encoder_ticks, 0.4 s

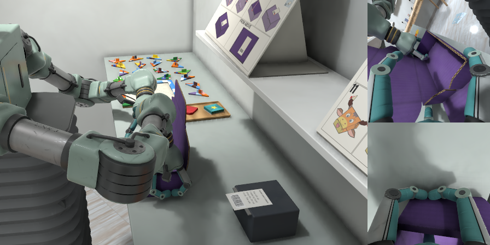R joints 80 32 -92 112 -142 105 80, 469 -118 764, 14 -2 -99, -84 52 -13, 9, tips 0 -11 132, 9 3 130, -13 9 132. L joints 29 40 -30 112 -98 76 168, 429 65 843, 2 -94 -35, -87 16 -47, 142, tips 0 83 146, 58 -33 150, -81 -47 139. Torso joints 255. Base. Camera 381 -949 1386, 13 89 -44, 99 -14 1
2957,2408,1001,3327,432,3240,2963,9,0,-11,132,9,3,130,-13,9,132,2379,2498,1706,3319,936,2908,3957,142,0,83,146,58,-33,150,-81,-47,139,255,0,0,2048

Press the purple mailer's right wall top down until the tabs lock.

2956,2406,1001,3326,432,3239,2963,6,1,-11,132,6,5,130,-11,8,131,2379,2495,1706,3318,935,2905,3958,101,0,64,151,38,-22,151,-59,-32,149,255,0,0,2048
